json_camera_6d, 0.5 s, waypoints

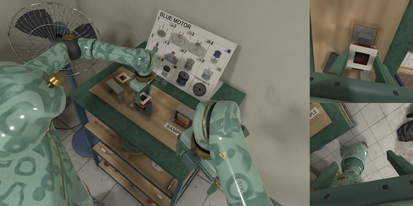R 100 166 555, -5 63 77, 57 66 -50, 110. L -52 -25 968, -6 63 78, -63 58 -52, 55. Camera 823, 5 -63 -77
{"right": {"position": [0.100, 0.166, 0.555], "rotation": [0.822, -0.413, 0.393, 0.567, 0.656, -0.498], "gripper": 0.110}, "left": {"position": [-0.052, -0.025, 0.968], "rotation": [0.777, 0.517, -0.359, -0.626, 0.581, -0.520], "gripper": 0.055}}

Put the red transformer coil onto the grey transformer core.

{"right": {"position": [0.100, 0.166, 0.555], "rotation": [0.823, -0.412, 0.392, 0.566, 0.656, -0.499], "gripper": 0.110}, "left": {"position": [-0.052, -0.018, 0.977], "rotation": [0.784, 0.510, -0.353, -0.618, 0.589, -0.521], "gripper": 0.045}}
